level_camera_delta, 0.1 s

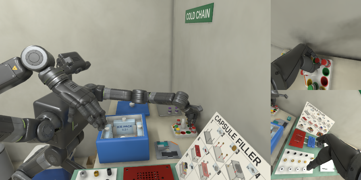R -169 269 447, 0 100 0, 96 0 -27, 96, tips 15 -12 123, 21 106 124, 4 106 125, -13 107 122, -28 104 102. L 305 575 853, 1 100 0, -75 0 -66, 8, tips 16 -31 124, 15 -62 125, 7 -45 62, -10 -42 56, -22 -42 50. Base. Camera 628, -2 36 93, 100 6 0

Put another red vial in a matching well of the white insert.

R500500500t500500500 L501501500500500500501t500501500i500499500m500500500r500500500l500500500
